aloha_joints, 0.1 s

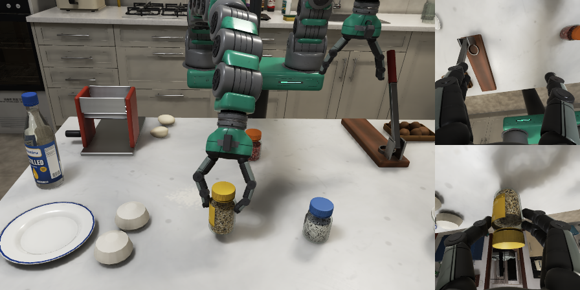R joints 2 24 -6 7 -9 17 -64, 954 -170 86, 50 -10 -86, 21 98 1, 46, tips 0 -32 145, 12 31 146, -12 31 146. L joints -3 8 0 20 0 25 82, 603 185 255, 0 0 -100, -19 -98 0, 126, tips 0 75 145, 12 -74 147, -12 -74 147. Camera 1492 -209 510, -88 4 -48, 3 100 3
[-0.051, 0.146, -0.002, 0.350, 0.002, 0.434, 1.428, 1.00, 0.000, 0.075, 0.145, 0.012, -0.074, 0.147, -0.012, -0.074, 0.147, 0.042, 0.419, -0.103, 0.125, -0.163, 0.293, -1.113, 0.36, 0.000, -0.032, 0.145, 0.012, 0.031, 0.146, -0.012, 0.031, 0.146]

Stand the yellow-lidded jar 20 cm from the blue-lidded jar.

[-0.051, 0.146, -0.001, 0.350, 0.002, 0.435, 1.427, 1.00, 0.000, 0.075, 0.145, 0.012, -0.074, 0.147, -0.012, -0.074, 0.147, 0.043, 0.419, -0.103, 0.131, -0.166, 0.284, -1.109, 0.25, 0.000, -0.012, 0.139, 0.012, 0.014, 0.142, -0.012, 0.015, 0.142]
